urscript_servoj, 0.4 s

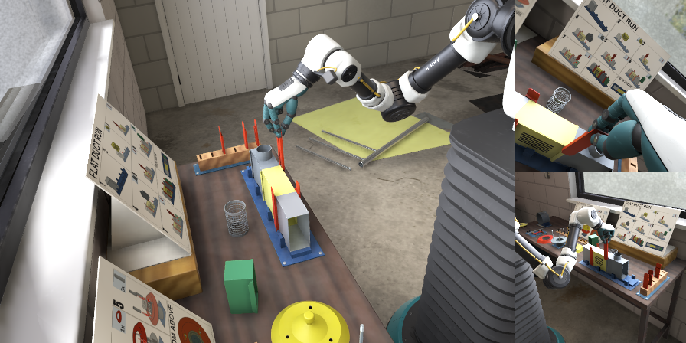R joints 16 36 124 27 -90 25, 488 -350 1011, 14 0 -99, 98 -12 14, 0, tips 14 41 124, 24 49 125, 6 51 125, -10 43 56, -22 42 51. Torso joints 353. Base. Camera 809 524 1521, -23 -80 -56, -94 34 -10
servoj([0.2854, 0.6335, 2.1700, 0.4627, -1.5701, 0.4392])
rq_move(255)
set_thumb([0.014, 0.041, 0.124])
set_index([0.024, 0.049, 0.125])
set_middle([0.006, 0.051, 0.125])
set_ring([-0.010, 0.043, 0.056])
set_little([-0.022, 0.042, 0.051])
set_torso([0.353])
set_base([0.000, 0.000, 0.0000])

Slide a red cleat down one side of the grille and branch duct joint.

servoj([0.2479, 0.6135, 2.1530, 0.4344, -1.5244, 0.4253])
rq_move(254)
set_thumb([0.021, 0.080, 0.100])
set_index([0.017, 0.028, 0.115])
set_middle([0.005, 0.033, 0.114])
set_little([-0.022, 0.042, 0.052])
set_base([0.000, 0.000, 0.0002])
